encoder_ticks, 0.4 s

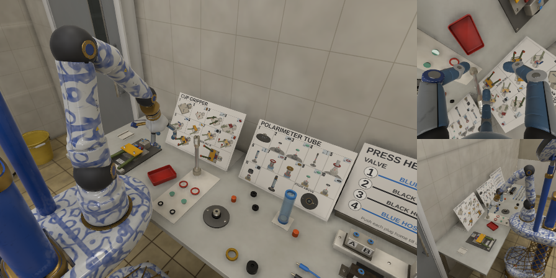R joints -43 3 -26 136 5 21 -3, 421 110 1020, 32 10 -94, 91 24 34, 68, tips 0 -42 146, 37 21 147, -36 21 147. Torso joints 584. Base. Camera -167 -576 1631, 66 49 -57, 61 -79 2
1564,2087,1748,3597,2104,2289,2016,68,0,-42,146,37,21,147,-36,21,147,584,0,0,2048

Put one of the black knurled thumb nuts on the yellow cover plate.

1647,2086,1712,3589,2128,2321,1865,56,0,-33,145,28,16,145,-27,15,145,584,0,0,2048
